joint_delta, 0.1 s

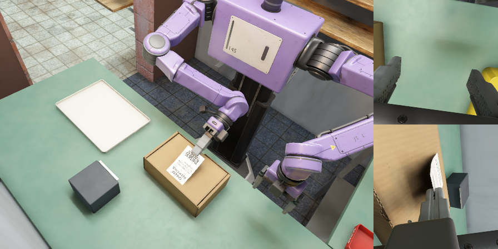R joints 78 5 73 106 -120 -123 64, 479 63 132, 86 -7 -50, 50 -4 87, 0. L joints 134 60 37 106 -48 -86 52, 485 335 182, 0 0 -100, 11 99 0, 94. Torso joints 834. Base. Camera 943 289 886, -54 -33 -77, -62 78 10

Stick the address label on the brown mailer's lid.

R484487474487482505520501 B500500500
